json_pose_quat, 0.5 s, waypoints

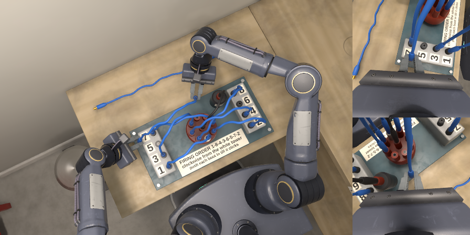R 489 -57 95, -49 31 -82, 54 84 0, 14. L 429 202 100, 8 -59 -80, -99 -13 -1, 14. Base. Camera 296 116 1138, 14 -7 -99, -44 -90 0
{"right": {"position": [0.489, -0.057, 0.095], "rotation": [0.291, -0.269, -0.914, -0.085], "gripper": 0.014}, "left": {"position": [0.429, 0.202, 0.100], "rotation": [0.207, 0.712, -0.627, 0.239], "gripper": 0.014}, "base": [0.000, 0.000, 0.000]}

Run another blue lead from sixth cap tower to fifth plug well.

{"right": {"position": [0.424, -0.052, 0.129], "rotation": [0.392, -0.133, -0.909, -0.055], "gripper": 0.000}, "left": {"position": [0.397, 0.157, 0.113], "rotation": [0.299, 0.643, -0.636, 0.303], "gripper": 0.000}}
